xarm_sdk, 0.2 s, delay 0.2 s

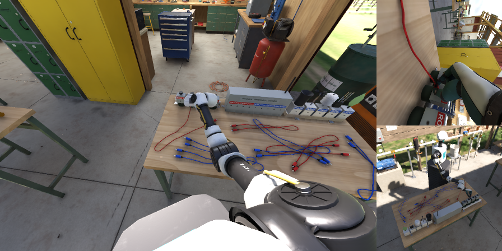R 701 -308 67, 63 -35 -70, 49 87 0, 1, tips 16 35 124, 16 57 126, 6 45 63, -10 43 56, -22 42 51. Base. Head -22 48. Camera 71 -33 635, 61 -25 -75, -37 -93 0
arm.set_servo_cartesian([701.2, -308.3, 66.5, 179.6, 45.8, 150.6])
arm.set_gripper_position(5)
arm.move_thumb(15.8, 35.4, 124.4)
arm.move_index(15.8, 57.2, 125.7)
arm.move_middle(6.4, 44.7, 62.5)
arm.move_ring(-9.8, 43.3, 56.0)
arm.move_little(-21.8, 42.0, 51.2)
base.move(0.0, 0.0, 0.0)
head.move(-21.9, 48.0)

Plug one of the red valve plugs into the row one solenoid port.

arm.set_servo_cartesian([708.5, -313.7, 66.9, 179.6, 46.0, 150.5])
arm.set_gripper_position(0)
arm.move_thumb(19.0, 64.1, 111.5)
arm.move_index(22.1, 28.3, 111.0)
arm.move_middle(6.4, 44.8, 62.5)
arm.move_ring(-9.9, 43.4, 55.7)
arm.move_little(-21.3, 41.3, 51.3)
base.move(0.0, -0.2, 0.0)
